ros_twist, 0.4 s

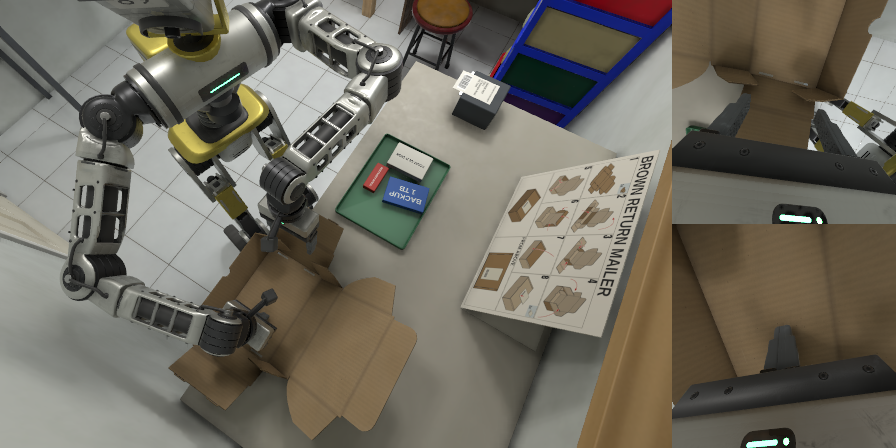R 483 -258 877, -6 25 -97, 97 25 1, 0. L 417 -95 1000, 9 -12 -99, -96 -28 -5, 85. Base. Camera 646 -188 1702, -25 25 -94, 68 74 1

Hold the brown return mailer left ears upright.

right_twist: {linear: {x: 0.000, y: 0.000, z: 0.000}, angular: {x: 0.00, y: 0.00, z: 0.00}}
right_gripper: {position: 0.000}
left_twist: {linear: {x: 0.145, y: 0.016, z: -0.094}, angular: {x: 0.24, y: 0.25, z: 0.00}}
left_gripper: {position: 0.110}
cmd_vel: {linear: {x: 0.000, y: 0.000}, angular: {z: 0.000}}
